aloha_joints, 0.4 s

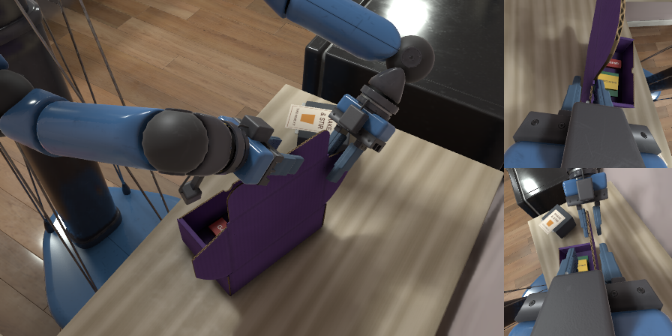R joints -14 27 82 44 -86 -60, 605 71 292, 13 74 -66, 99 -17 0, 40. L joints 11 47 29 44 -95 -114, 633 164 195, -13 -72 -68, -98 18 0, 26. Torso joints 832. Base. Camera 904 -321 857, -43 47 -77, 75 66 -2
[0.187, 0.826, 0.509, 0.761, -1.666, -1.992, 0.27, -0.239, 0.477, 1.428, 0.767, -1.504, -1.055, 0.42, 0.832, 0.000, 0.000, 0.000]

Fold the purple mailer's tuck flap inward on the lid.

[0.166, 0.813, 0.503, 0.745, -1.624, -1.991, 0.27, -0.238, 0.475, 1.429, 0.767, -1.504, -1.055, 0.42, 0.832, 0.000, 0.000, 0.000]
